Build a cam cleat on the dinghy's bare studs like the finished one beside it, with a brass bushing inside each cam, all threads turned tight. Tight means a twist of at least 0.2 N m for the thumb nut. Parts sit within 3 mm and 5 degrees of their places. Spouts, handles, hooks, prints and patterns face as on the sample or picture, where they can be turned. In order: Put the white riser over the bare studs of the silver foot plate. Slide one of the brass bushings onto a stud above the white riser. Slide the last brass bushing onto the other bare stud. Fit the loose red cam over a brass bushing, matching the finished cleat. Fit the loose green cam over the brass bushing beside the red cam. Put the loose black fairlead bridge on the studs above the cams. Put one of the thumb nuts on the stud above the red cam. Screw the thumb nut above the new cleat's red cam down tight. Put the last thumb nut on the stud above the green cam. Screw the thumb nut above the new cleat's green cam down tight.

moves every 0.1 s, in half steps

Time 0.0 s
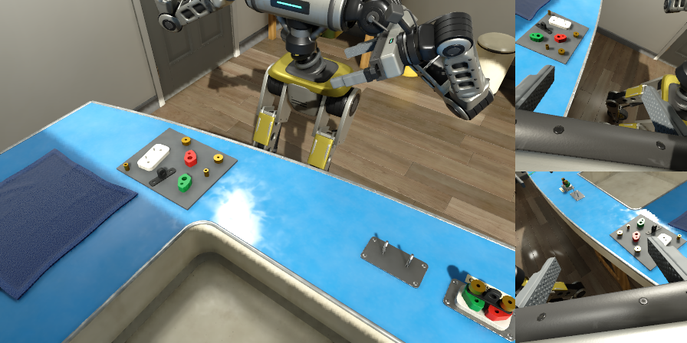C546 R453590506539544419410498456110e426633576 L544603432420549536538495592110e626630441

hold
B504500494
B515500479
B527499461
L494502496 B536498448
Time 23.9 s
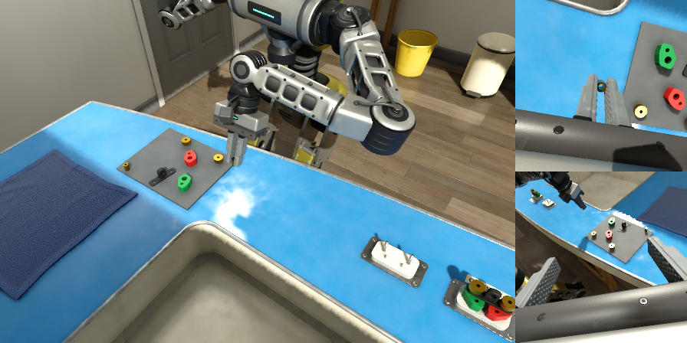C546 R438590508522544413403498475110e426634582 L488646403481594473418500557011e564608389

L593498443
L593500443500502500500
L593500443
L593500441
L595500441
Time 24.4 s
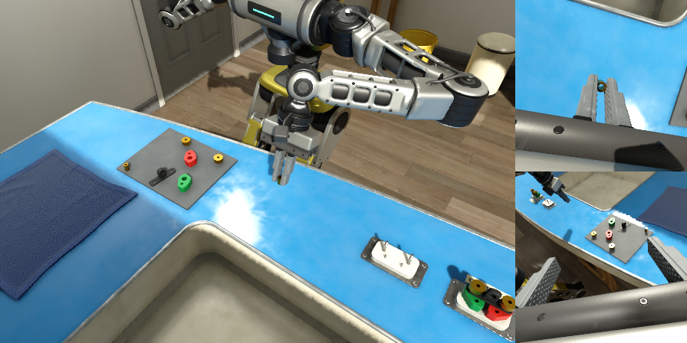C546 R438590508522544413403498475110e426634582 L514645387480594473419500558011e596600401

L595500443
L593500443
L593500443500502500500e557470565
L595500443e546480560
L595500443e538480556
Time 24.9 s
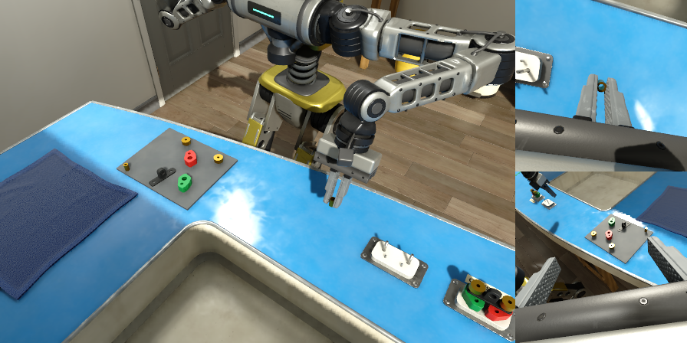C546 R438590508522544413403498475110e426633582 L540645372480594473419500559011e615591419

L593504443500502498500e526480543
L591508444e518490532
L591512444
L592522446
L584530449500502500500
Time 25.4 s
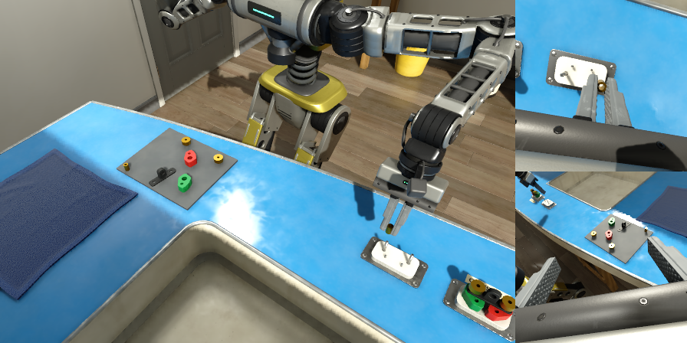C546 R438590508522544413403498475110e426633582 L565648356480594474420500559011e620587427

L561534462
L539532477
L519520489
hold
hold
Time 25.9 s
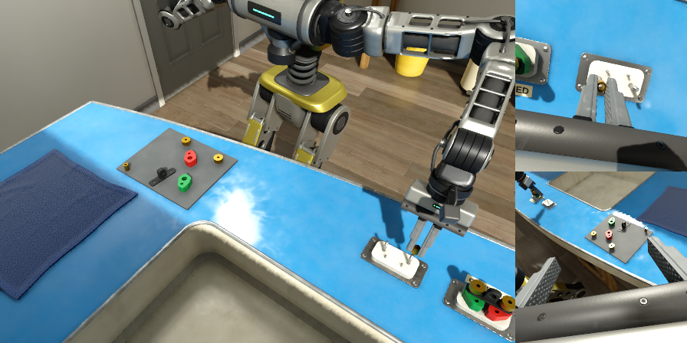C546 R438590508522544413403498475110e426634582 L575655350480594474420500560011e620588427

hold
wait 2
L498504500
L498510500
L500512500
L500512500
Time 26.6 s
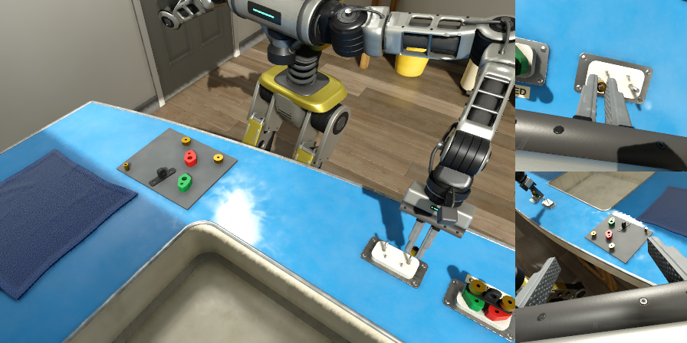C546 R438590508522544413403498475110e426633582 L574656350480594474420500560011e620588426

L500510500
L500510500
L502512500
L502512500
L500512500
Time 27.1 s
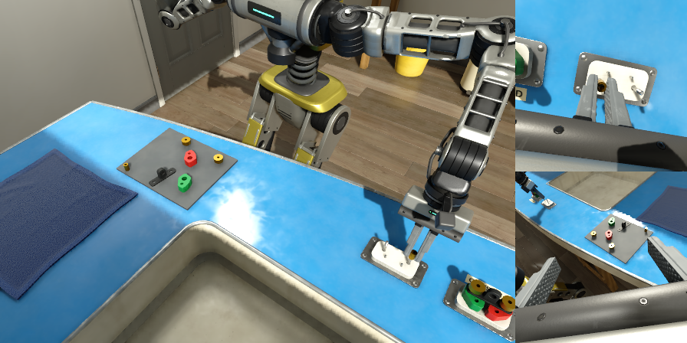C546 R438590508522544413403498475110e426633582 L575659350480594474420500560011e619588426

L500510500
L500512500
L500512500
L500512500
L500512500
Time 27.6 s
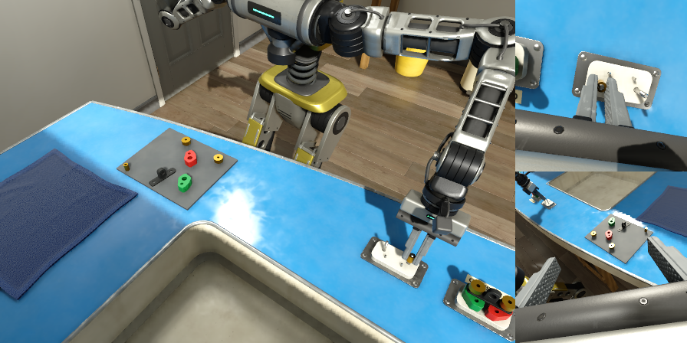C546 R438590508522544413403498475110e426633582 L575662350480594474420500560011e619588425

L500512500
L500508500
L500504500
hold
hold
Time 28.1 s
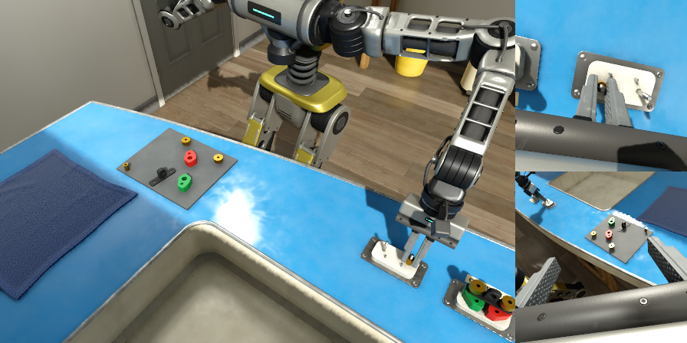C546 R438590508522544413403498475110e426633582 L575664350480594474420500560011e618588424

L500500500500500500510
hold
hold
hold
L500476500e505504507
L498450502500500500503
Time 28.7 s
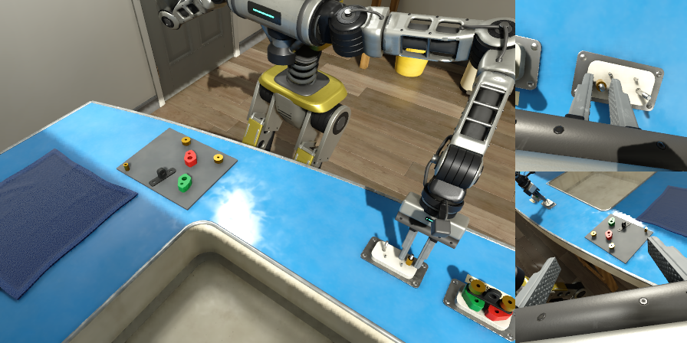C546 R438590508522544413403498475110e426633582 L575663350480594474420500560021e619589425

L489436506
L471436512
L443446526500498500500
L416462537
L401478543
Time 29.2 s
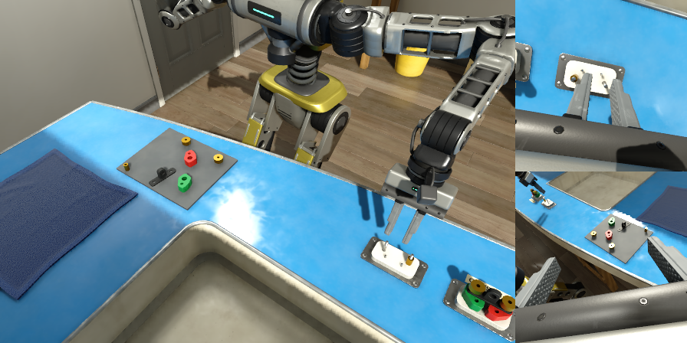C546 R438590508522544413403498475110e426633582 L563647356480594473420500559024e619587426

L399488546502500502500e481516466
L397494546e476522459
L397498546e469524452
L397500548
L397500546500498502500
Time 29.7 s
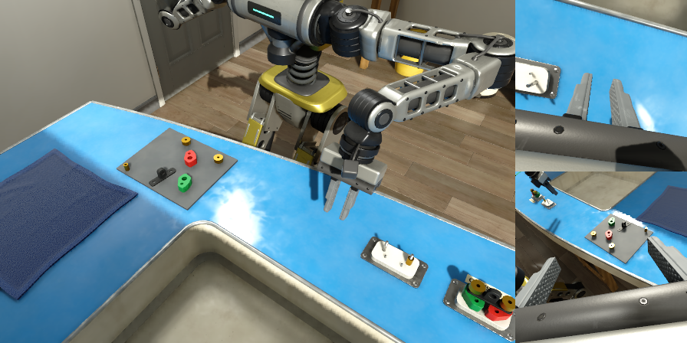C546 R438590508522544413403498475110e426633582 L535646368480594474420499559024e611593414

L397500546
L397500546
L397500546
L397500546
L397500546
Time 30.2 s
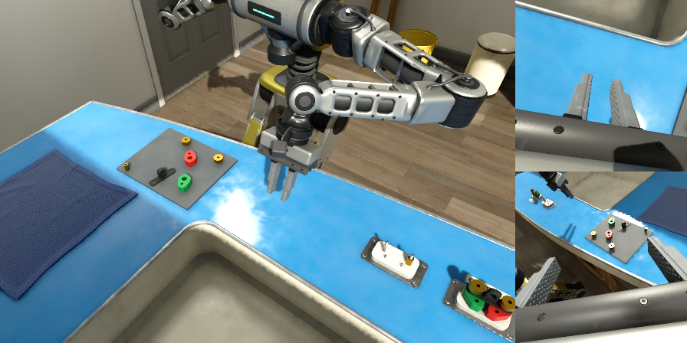C546 R438590508522544413403498475110e426633582 L510646380479594474419499559024e590602397

L397500546500498502500e394526458
L399502548e389516466
L399500546498500500500e382518477
L397500546498500500500e383516485
L397500546
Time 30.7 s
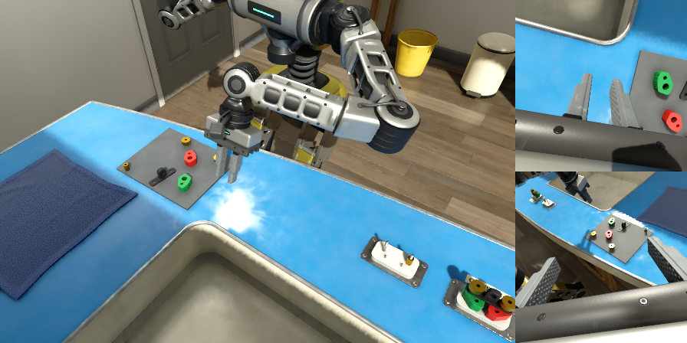C546 R438590508522544413403498475110e426633582 L482645392479594473419499558024e559608389

L397500546498500502500
L397498546496500503500
L397500548
L397500546498498500500
L397502546
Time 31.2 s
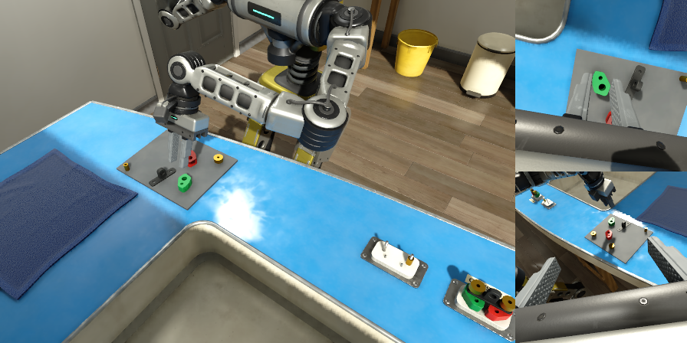C546 R438590508522544413403498475110e425633582 L451646406479593471418499557024e527609394

L399504546498500502500
L399508546496500503500
L399514546
L401526543498500502500
L410538538498500502500
